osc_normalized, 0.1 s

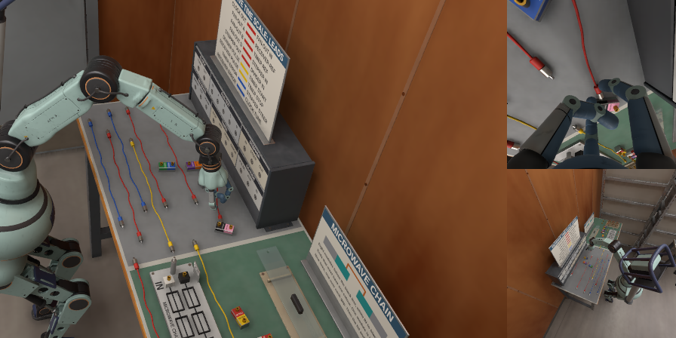R 534 -238 51, 17 -11 -98, 50 -85 18, 30, tips 0 28 102, 18 11 146, -18 10 147. Base. Camera -18 -1400 1418, 36 64 -68, 92 -36 16

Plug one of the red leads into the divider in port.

[0.004, -0.014, 0.001, -0.014, 0.011, -0.103, 0.57, 0.000, 0.000, 0.000, 0.000, 0.000, 0.000, 0.000, 0.000, 0.000, 0.000, 0.000, 0.000]
